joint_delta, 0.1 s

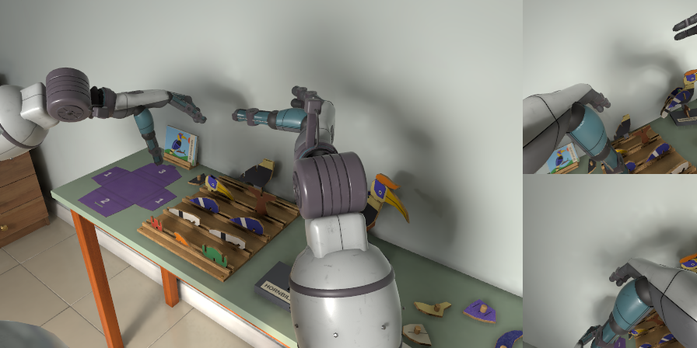R joints 70 22 -11 131 49 -65 97, 688 -28 426, 18 98 -2, 98 -18 -2, 119, tips 21 -14 152, 34 130 154, 9 130 155. L joints 76 69 -29 130 51 -58 53, 709 255 275, 41 -29 -87, -89 7 -45, 119, tips 21 14 152, 34 -129 154, 9 -130 154. Torso joints 348. Base. Camera 115 -422 697, 70 51 -51, 59 -80 1

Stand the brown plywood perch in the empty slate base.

R499500500500501501499500t500500500i499500500 L520485479494558435534500t500500500i500500500m499500500 B500500500
